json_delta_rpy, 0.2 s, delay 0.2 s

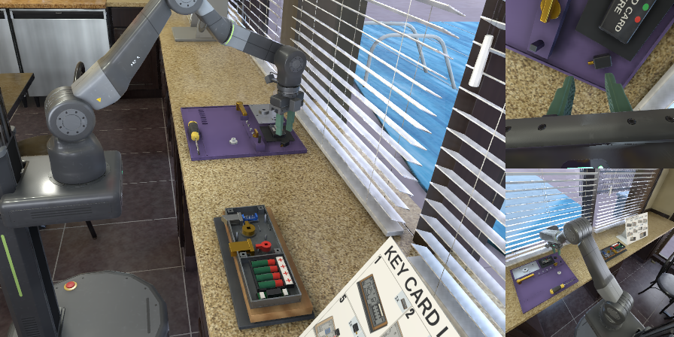R 687 59 947, 0 0 -100, 86 52 0, 38. Base. Camera 261 -1140 1544, 23 83 -51, 97 -24 5

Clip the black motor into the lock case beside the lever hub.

{"arm": {"position": {"x": 0.5, "y": 2.6, "z": -8.6}, "rotation": {"roll": -0.3, "pitch": 0.3, "yaw": 1.4}}}
